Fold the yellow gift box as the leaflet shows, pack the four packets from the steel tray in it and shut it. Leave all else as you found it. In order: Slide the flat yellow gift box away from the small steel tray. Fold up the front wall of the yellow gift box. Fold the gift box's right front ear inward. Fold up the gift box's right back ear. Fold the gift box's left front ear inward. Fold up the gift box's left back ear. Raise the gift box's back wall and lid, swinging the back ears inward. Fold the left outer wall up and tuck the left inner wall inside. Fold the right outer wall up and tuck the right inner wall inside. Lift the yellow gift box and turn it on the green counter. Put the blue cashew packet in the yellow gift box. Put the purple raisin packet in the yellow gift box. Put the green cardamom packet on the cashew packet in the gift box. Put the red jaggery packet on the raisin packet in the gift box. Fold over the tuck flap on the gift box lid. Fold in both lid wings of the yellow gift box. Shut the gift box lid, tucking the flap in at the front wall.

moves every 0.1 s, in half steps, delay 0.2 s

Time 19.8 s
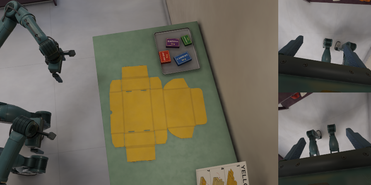C568 R392802318500600501497501400110e361760251 L399818406500600500497500400110e350775463

hold
B504499501
B514497504
B528494508
B542492512
B553490514
B558489516
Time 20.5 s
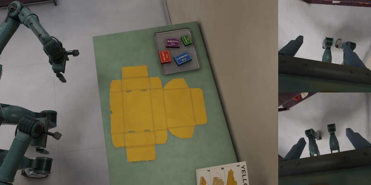C568 R400801317500600500499500400110e367760250 L406818406501600500499500400110e354775462

B560488517
B558488516
B554489515
B545491512
B534494509
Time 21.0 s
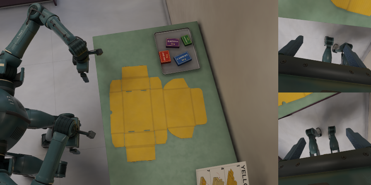C568 R433802317500600501505501400110e403760248 L433818407500600500505500400110e378775459

B519497506
hold
hold
hold
hold
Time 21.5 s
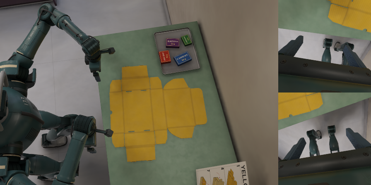C568 R446802319500600500507501400110e421760249 L444818408500600500507500400110e390775459

hold
hold
R483506565528530520460 L545516509503500494460
R470508629558558541460 L593534517506498489460
R473494648565572554460e527540516 L614542522509498486460
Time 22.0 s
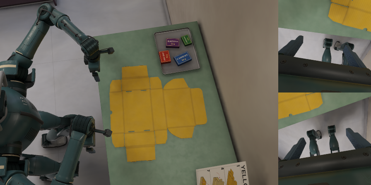C568 R445802320499600503505503400110e421760249 L444818408501600500507500400110e389775459

R480472639561574561460e521536510 L614540522507500484460
R492454626555574567460e520536509 L613538520509500483460
R512444615551576571460e517534509 L616540520509498483460
R531438599545574574460e514530509 L614540519507498484460
R546432589544572578460e514528511 L614540522507498484460
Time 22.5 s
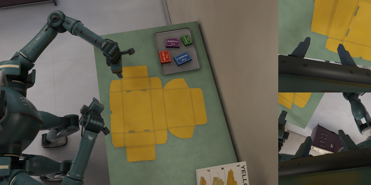C568 R441796356474573563433533433068e427769252 L474829413513599507508506401070e401777451

R566432572542570579460e511524509 L614540522509500483460
R582436557541568584460e508520506 L612538522509500483460
R597444541539566585464 L595530519507500484462
R609452530538566586500 L572524513504498487500
R617464513539564588500 L538512507
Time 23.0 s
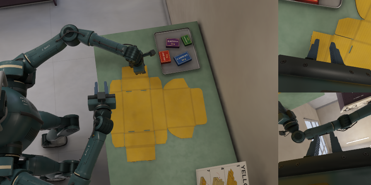C568 R457779375490527596402482495023e430775255 L503839418525596514510511401025e416784436

R624474498542562588500 L514504503
R630494484541562586500 L503498500501500499500
R630508472542560585500 L501500499
R629524457544562584500
R623542445544564584500
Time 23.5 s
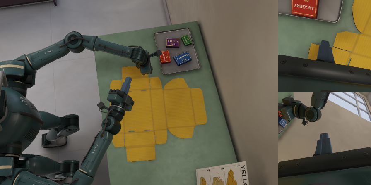C568 R489773375536501593451415520000e432776259 L510841419529594515512512401000e420787429

R616558435545566582500
R606572425546566581500
R592588417546568578500
R575598411546572575500
R553608408546574572500
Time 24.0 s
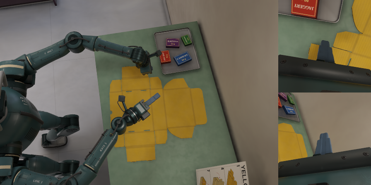C568 R520787359579512560527405484000e433774264 L510841420529594516512513401000e420787428

R536614405545578571500
R513620408541582567500e510530524
R490620411537584562500e508528525
R468618414532586561500e508530525
R452612418529588558500e508530528
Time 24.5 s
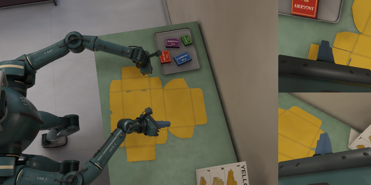C568 R529816335585552512541451423000e435781269 L510841420529594516512513401000e420787428

R446588438520576548500
R452562457513558535500
R470532479506532520500
hold
hold
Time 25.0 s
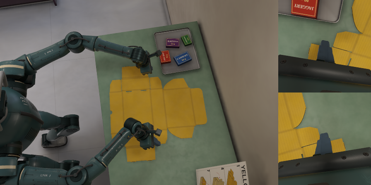C568 R517840318551584480496479402000e437788275 L510841420529594516512513401000e420787428

hold
R509496492500500500500 L507530496
R516496485 L513556490500502500500
R514522489 L511560492
R506552497 L503540497e503510494
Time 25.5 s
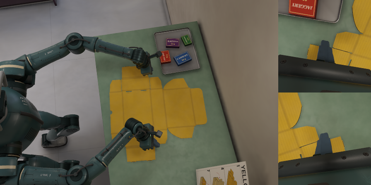C568 R518840317550584479495479402000e437789276 L511845419529594515511512401000e421788428

R500554500 L500520500e501504499
R496540501 L497508500e500502503
R480522508 L479508496e489496525
R462508513 L456508493e477488548
R453504510 L445508493500498503500e470486552
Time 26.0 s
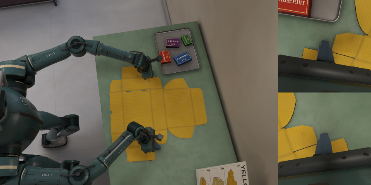C568 R519850316550584479495479402000e437794276 L512851418530594515511513401000e422792426

R455504503501498501500 L448508493
R459504496 L452508494500498503500
R460504494500498503500 L452508494
R465504496 L456508496500498503500
R472498494 L462504496
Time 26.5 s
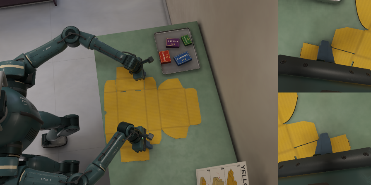C568 R508850317551583480495479402000e437792269 L500851416531594516512512402000e416789437

R487470487 L477476500
R501442482e493468482 L494446503
R504450487e494472489 L503450503
Re497484497 L501480501
hold
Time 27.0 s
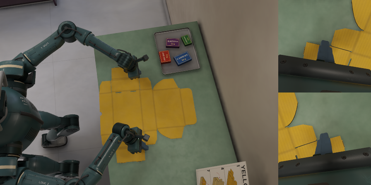C568 R504842314551584480496479402000e435789263 L495844416530594516513513402000e412785442

hold
R448500518504494501500 L487496465496500507540
R395502536510490501500 L475492429493502516540e518490473
R371502543513488501500 L469488412490502518540e524488465
R374502543513488501500 L471488414490502518540e524490462
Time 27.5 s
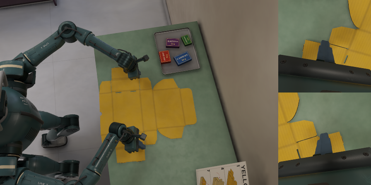C568 R497842317550585483499481402000e435787261 L493843411526596514512511401003e412784441

R371504546513488501500 L471492416490502518540e521490462
R371502543513490501500 L471490416491502517540e523496460
R370502545513490504500 L469488415490500518540e521498459
R375502542513490504500 L471490416490500518540
R395504536511490503500 L476492431491502514538
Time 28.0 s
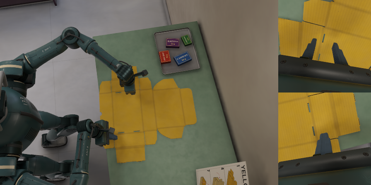C568 R463842329551586499509493401000e432786255 L485840388510599505509504401048e418782431

R421502528507492501500 L482494448494502511500
R456502515 L490496473
R484502507
R499500501501500501500
hold
